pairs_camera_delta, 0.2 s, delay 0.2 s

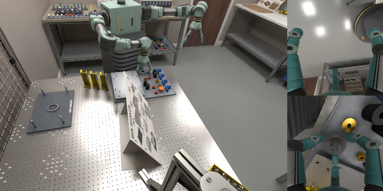R -7 -194 1268, -6 72 69, 29 67 -68, 59, tips 0 -38 147, 33 19 147, -32 19 147. L 403 -466 1327, -6 72 69, -84 34 -43, 142, tips 0 82 147, 71 -41 147, -71 -41 147. Base. Camera 767, 6 -72 -69

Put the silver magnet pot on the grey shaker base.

R: position x=+0 y=+1 z=+0 grip=-28 thumb thumb_x=+0 thumb_y=+12 thumb_z=-2 index index_x=-13 index_y=-8 index_z=-3 middle middle_x=+13 middle_y=-8 middle_z=-3 | L: position x=+0 y=+0 z=+0 rotation rx=+0.0 ry=-0.1 rz=+0.0 | base forward=+0 left=+0 turn_left=+0.0
